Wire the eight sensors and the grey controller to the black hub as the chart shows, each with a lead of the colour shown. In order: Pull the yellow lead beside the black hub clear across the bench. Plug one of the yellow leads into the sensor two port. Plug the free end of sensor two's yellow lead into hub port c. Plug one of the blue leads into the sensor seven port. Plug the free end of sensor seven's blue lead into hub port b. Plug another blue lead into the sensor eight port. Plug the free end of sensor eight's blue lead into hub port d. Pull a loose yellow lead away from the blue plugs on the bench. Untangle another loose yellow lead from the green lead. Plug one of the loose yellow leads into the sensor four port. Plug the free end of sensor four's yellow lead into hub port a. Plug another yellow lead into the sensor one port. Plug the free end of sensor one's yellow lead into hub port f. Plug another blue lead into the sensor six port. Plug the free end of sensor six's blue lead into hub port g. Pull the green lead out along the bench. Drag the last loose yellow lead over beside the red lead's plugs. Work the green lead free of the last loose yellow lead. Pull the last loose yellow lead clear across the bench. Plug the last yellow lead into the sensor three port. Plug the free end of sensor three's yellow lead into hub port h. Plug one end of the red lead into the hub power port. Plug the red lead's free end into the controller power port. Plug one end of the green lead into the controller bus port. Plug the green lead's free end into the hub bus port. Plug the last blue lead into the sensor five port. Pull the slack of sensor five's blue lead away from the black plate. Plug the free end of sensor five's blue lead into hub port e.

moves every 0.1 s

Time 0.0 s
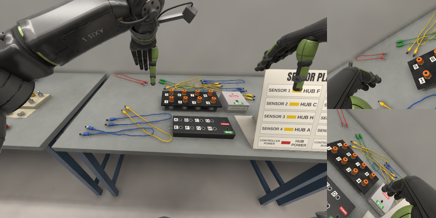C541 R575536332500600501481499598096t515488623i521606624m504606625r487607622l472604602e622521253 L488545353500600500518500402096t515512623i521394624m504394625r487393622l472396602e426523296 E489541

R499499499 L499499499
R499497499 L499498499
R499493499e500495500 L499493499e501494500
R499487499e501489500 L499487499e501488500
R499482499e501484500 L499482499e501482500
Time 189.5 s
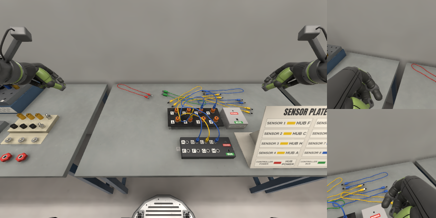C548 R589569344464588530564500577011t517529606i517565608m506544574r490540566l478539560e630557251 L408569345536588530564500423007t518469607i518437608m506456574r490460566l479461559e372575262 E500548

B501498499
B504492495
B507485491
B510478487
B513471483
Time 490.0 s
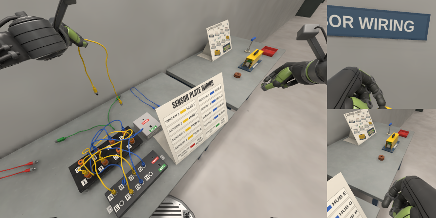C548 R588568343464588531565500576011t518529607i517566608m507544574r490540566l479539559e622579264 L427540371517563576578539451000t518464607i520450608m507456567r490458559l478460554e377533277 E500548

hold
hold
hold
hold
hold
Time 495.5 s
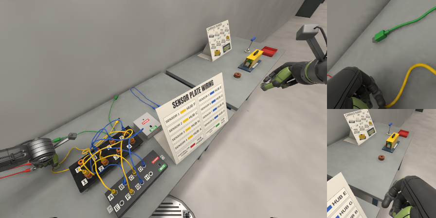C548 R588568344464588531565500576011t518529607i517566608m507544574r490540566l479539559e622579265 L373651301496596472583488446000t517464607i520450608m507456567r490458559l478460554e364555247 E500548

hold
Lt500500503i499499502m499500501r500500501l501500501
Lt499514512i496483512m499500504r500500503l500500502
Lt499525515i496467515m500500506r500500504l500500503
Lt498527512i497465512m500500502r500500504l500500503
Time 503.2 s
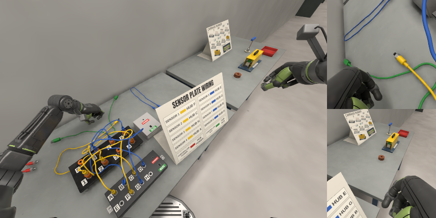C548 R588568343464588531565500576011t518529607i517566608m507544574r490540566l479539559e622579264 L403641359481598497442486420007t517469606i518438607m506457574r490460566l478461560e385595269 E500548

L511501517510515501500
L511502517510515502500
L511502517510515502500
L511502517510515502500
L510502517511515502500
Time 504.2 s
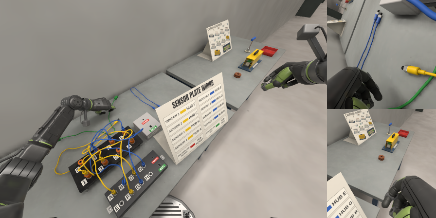C548 R588568343464588531565500576011t518529607i517566608m507544574r490540566l479539559e622579264 L413643376481592535413501451007t517469606i518438607m506457574r490460566l478461560e392598276 E500548

hold
hold
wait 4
L499502501500504500500
L498506504501509500500
L497508506501513501500
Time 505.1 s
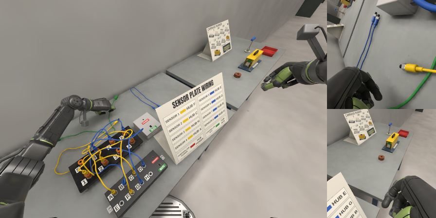C548 R588568343464588531565500576011t518529607i517566608m507544574r490540566l479539559e622579264 L412645377484592537410501457007t517469606i518438607m506457574r490460566l478461560e394598277 E500548

L496509507501515501500
L497510508501516501500
L498510508501515501500
L498509507501510500500
L499508504501505500500
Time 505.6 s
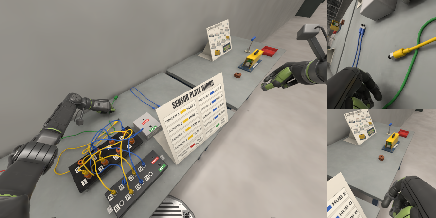C548 R588568343464588531565500576011t518529607i517566608m507544574r490540566l479539559e622579264 L411651382493591541402500482007t517469606i518438607m506457574r490460566l478461560e401595288 E500548

L500505501
hold
hold
hold
L499500499
L499502499
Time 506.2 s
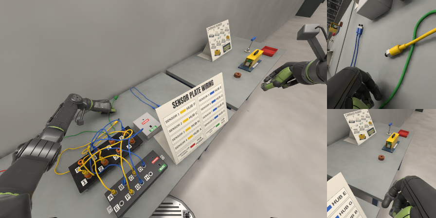C548 R588568343464588531565500576011t518529607i517566608m507544574r490540566l479539559e622579264 L411652383493591542401500483007t517469606i518438607m506457574r490460566l478461560e402594290 E500548

L500503499
L501503499
L500499499
Li499499501
hold
hold
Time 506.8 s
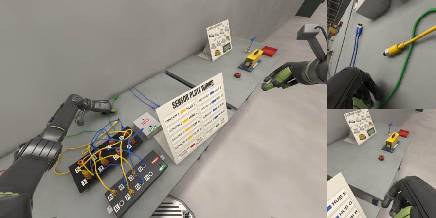C548 R588568343464588531565500576011t518529607i517566608m507544574r490540566l479539559e622579264 L411653383493591542401500483007t517469606i518438607m506457574r490460566l478461560e403594290 E500548

Li500499501
hold
Lt500499500i500500501
Lt500495500i500504500
Li500505500
Li501505500
Lt500498500i500505500
Li500504500
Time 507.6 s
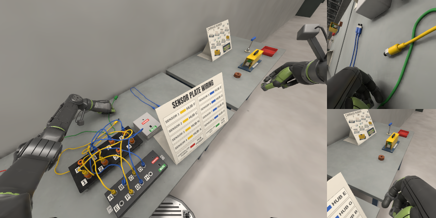C548 R588568343464588531565500576011t518529607i517566608m507544574r490540566l479539559e621579264 L411653383493591542401500483000t517464606i519443607m506457574r490460566l478461560e403594290 E500548

Lt500504500i500504500
Lt500504500i500504500
Li500504500
Li500504500
Li500504499
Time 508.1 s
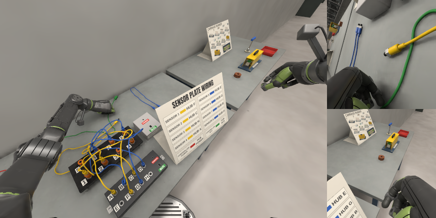C548 R588568343464588531565500576011t518529607i517566608m507544574r490540566l479539559e621579264 L411653383493591542401500483000t517467606i519449607m506457574r490460566l478461560e403594290 E500548

Lt500499500i500500501
Lt500496499i500502499m500500499r500500499l501500499
Lt501494498i501504498m500500497r500500497l501500497
L500500499t501493497i501505497m500500497
Lm500500497r500500497l501500497
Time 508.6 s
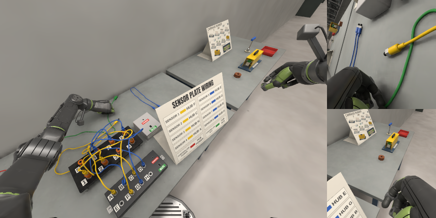C548 R588568343464588531565500576011t518529607i517566608m507544574r490540566l479539559e621579264 L411653383493591542401500483000t518464606i520451607m507457571r490460563l479461557e403594290 E500548

Lt501494498i501505497m500500497r500500497
Li501506497m500500497r500500497l500500498
Lt501493497m500500497r500500497l500500498
Lm500500497r500500497l500500498
L501495493499501500500i500506496m500500497l500499498
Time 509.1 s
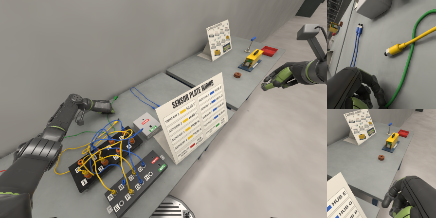C548 R588568343464588531565500576011t518529607i517566608m507544574r490540566l479539559e621579264 L411653383493591542401500483000t518464606i521451608m507457566r491460559l479461554e403594290 E500548

L503485486m500500497r500499498l500499498
L503470484500499500500t500494497
L502460485500496499500t501496498i501504497m500499498l500499499
L501454490499494498500t501495498m500499499r499498499
L500453494499493498500t501494498i501505497
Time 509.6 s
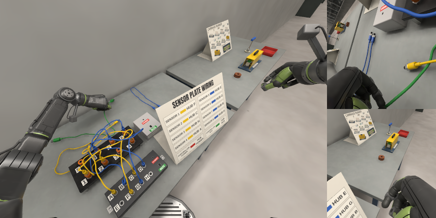C548 R588568343464588531565500576011t518529607i517566608m507544574r490540566l479539559e622579264 L412634376492591540403501477000t518464606i520451607m507456563r490458557l478459552e393594281 E500548

L499452498499493498500t501495498
L498452499499493498500t501496499i501503498m500500501
L498452499499492498500m500500502r500500501l500500501
L498452498499491498500t500496498m500500503r500500502l500500502
L498458498499493498500i500504497
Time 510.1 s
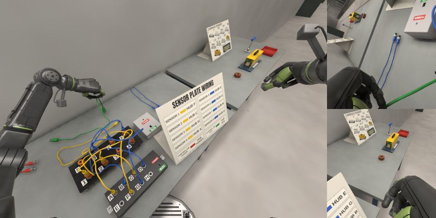C548 R588568343464588531565500576011t518529607i517566608m507544574r490540566l479539559e622579264 L411609375489592537407504463000t518464607i520451608m507456566r490458558l478459553e387587280 E500548

L498468499499495499500
L499481499499497499500
L500492499l501501500
hold
hold
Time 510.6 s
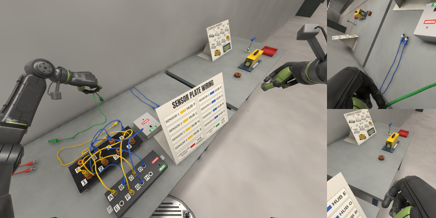C548 R588568343464588530565500576011t518529607i517566608m507544574r490540566l479539559e622579264 L411602375489593535409504459000t517464607i519451608m507456566r490458559l479460554e386584282 E500548

hold
hold
hold
hold
hold
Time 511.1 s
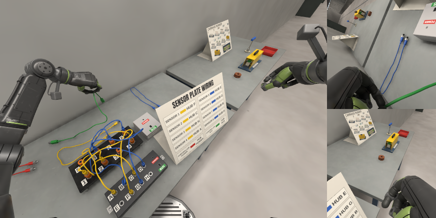C548 R588568343464588531565500576011t518529607i517566608m507544574r490540566l479539559e622579264 L411602375489593535409504460000t517464607i519451608m507456566r490458559l479460554e386584282 E500548

hold
hold
hold
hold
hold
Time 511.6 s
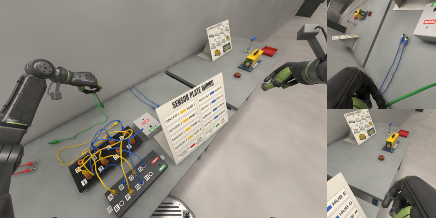C548 R588568343464588531565500576011t518529607i517566608m507544574r490540566l479539559e622579264 L411602375489593535409504460000t517464607i519451608m507456566r490458559l479460554e386584282 E500548

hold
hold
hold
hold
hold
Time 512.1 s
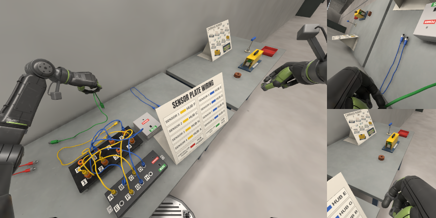C548 R588568343464588531565500576011t518529607i517566608m507544574r490540566l479539559e622579264 L411602375489593535409504460000t517464607i519451608m507456566r490458559l479460554e386584282 E500548

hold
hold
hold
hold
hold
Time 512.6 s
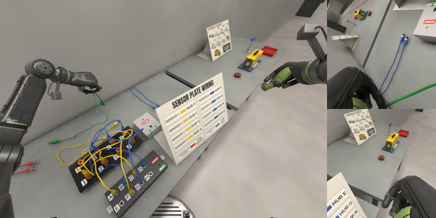C548 R588568343464588531565500576011t518529607i517566608m507544574r490540566l479539559e622579264 L411602375489593535409504460000t517464607i519451608m507456566r490458559l479460554e386584282 E500548

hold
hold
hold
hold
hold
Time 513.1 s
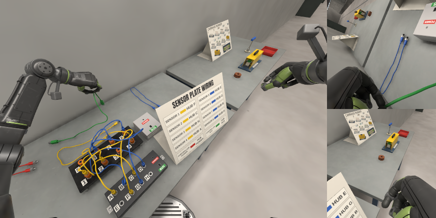C548 R588568343464588531565500576011t518529607i517566608m507544574r490540566l479539559e622579264 L411602375489593535409504460000t517464607i519451608m507456566r490458559l479460554e386584282 E500548

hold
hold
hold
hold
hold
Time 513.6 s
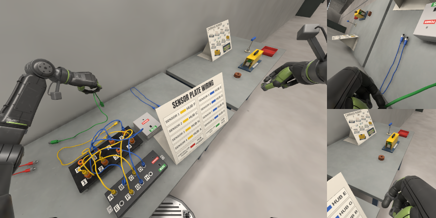C548 R588568343464588531565500576011t518529607i517566608m507544574r490540566l479539559e622579264 L411602375489593535409504460000t517464607i519451608m507456566r490458559l479460554e386584282 E500548

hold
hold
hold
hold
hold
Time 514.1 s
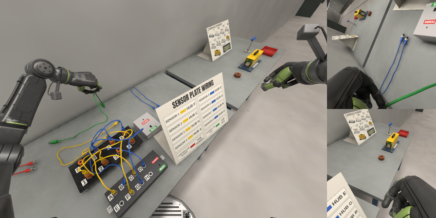C548 R588568343464588531565500576011t518529607i517566608m507544574r490540566l479539559e622579264 L411602375489593535409504460000t517464607i519451608m507456566r490458559l479460554e386584282 E500548

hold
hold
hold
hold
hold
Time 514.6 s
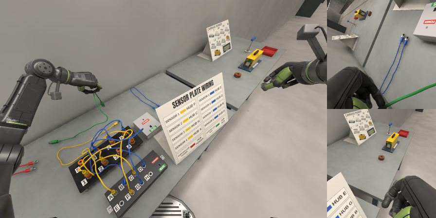C548 R588568343464588531565500576011t518529607i517566608m507544574r490540566l479539559e622579264 L411602375489593535409504460000t517464607i519451608m507456566r490458559l479460554e386584282 E500548

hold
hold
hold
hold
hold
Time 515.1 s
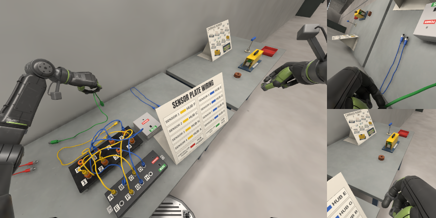C548 R588568343464588531565500576011t518529607i517566608m507544574r490540566l479539559e622579264 L411602375489593535409504460000t517464607i519451608m507456566r490458559l479460554e386584282 E500548

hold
L497499497500495499500
L493499495499490498500
L490498493499486497500
L489498492499484496500
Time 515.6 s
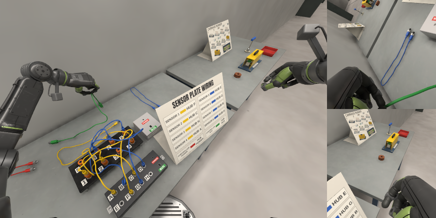C548 R588568343464588531565500576011t518529607i517566608m507544574r490540566l479539559e622579264 L408602373487594532417507445000t517464607i519451608m507456566r490458559l479460554e384584278 E500548

L488499492498483495500
L488499492498483495500
L488498492498483496500e491497488
L488498492498483496500
L488499492498483495500
